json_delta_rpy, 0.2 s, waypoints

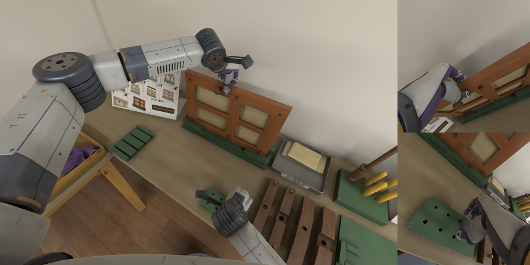R 341 -105 27, 0 -1 -100, 87 -49 0, 11, tips 17 28 106, 17 66 108, 7 43 74, -10 40 66, -22 39 59. L 667 -71 311, 1 -10 -100, -88 48 -6, 19, tips 15 -31 126, 22 -65 128, 4 -65 129, -10 -40 66, -22 -39 59. Base. Head 4 50. Camera 127 5 697, 64 5 -77, 7 -100 0

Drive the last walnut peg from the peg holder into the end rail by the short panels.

{"right": {"position": {"x": 0.0, "y": 0.4, "z": -7.3}, "grip": 0.13, "thumb": {"thumb_x": 0.2, "thumb_y": -0.5, "thumb_z": -0.4}, "index": {"index_x": 0.1, "index_y": 0.7, "index_z": -0.1}, "middle": {"middle_x": 0.0, "middle_y": 0.0, "middle_z": 0.1}, "ring": {"ring_x": 0.0, "ring_y": 0.0, "ring_z": 0.1}, "little": {"little_x": 0.0, "little_y": 0.1, "little_z": 0.1}}, "left": {"position": {"x": 0.3, "y": -0.1, "z": -0.9}, "rotation": {"roll": 0.4, "pitch": -0.1, "yaw": 0.2}, "grip": 0.04, "thumb": {"thumb_x": 1.7, "thumb_y": -21.4, "thumb_z": -6.6}, "index": {"index_x": -0.8, "index_y": 8.8, "index_z": -2.1}, "middle": {"middle_x": 0.5, "middle_y": 10.3, "middle_z": -3.6}, "ring": {"ring_x": 0.0, "ring_y": 0.5, "ring_z": -0.7}, "little": {"little_x": 1.0, "little_y": 0.5, "little_z": 0.1}}, "base": {"forward": -0.1, "left": -0.3, "turn_left": 0.0}}
